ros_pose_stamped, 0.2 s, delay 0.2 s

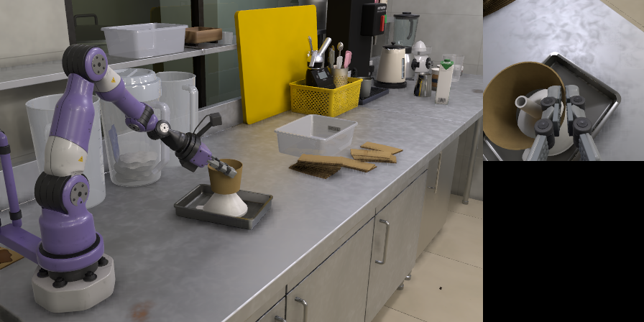R 414 -51 977, 70 -39 -60, -54 -84 -9, 4. Camera -450 -745 1410, 75 57 -35, 60 -80 0
pose: {position: {x: 0.4138, y: -0.0508, z: 0.9768}, orientation: {x: 0.852, y: -0.271, z: 0.440, w: 0.086}}
gripper: {position: 0.0038}

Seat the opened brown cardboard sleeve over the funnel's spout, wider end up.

pose: {position: {x: 0.4134, y: -0.0504, z: 0.9582}, orientation: {x: 0.852, y: -0.270, z: 0.440, w: 0.086}}
gripper: {position: 0.0008}
